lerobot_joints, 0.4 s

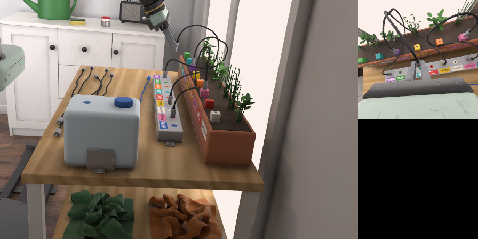R joints 17 29 25 104 -34 19 39, 661 29 212, 54 4 -84, -10 -99 -11, 13. Torso joints 516. Base. Camera 540 -1276 470, 12 92 -37, 99 -9 10
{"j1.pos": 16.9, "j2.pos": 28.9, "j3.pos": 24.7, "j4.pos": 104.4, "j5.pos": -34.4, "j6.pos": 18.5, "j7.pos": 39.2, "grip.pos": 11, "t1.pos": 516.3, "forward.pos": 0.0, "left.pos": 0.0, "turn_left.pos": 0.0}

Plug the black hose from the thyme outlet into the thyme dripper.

{"j1.pos": -4.2, "j2.pos": 35.6, "j3.pos": -1.8, "j4.pos": 100.3, "j5.pos": -46.6, "j6.pos": -0.6, "j7.pos": 48.7, "grip.pos": 0, "t1.pos": 516.3, "forward.pos": 0.0, "left.pos": -0.2, "turn_left.pos": 0.0}
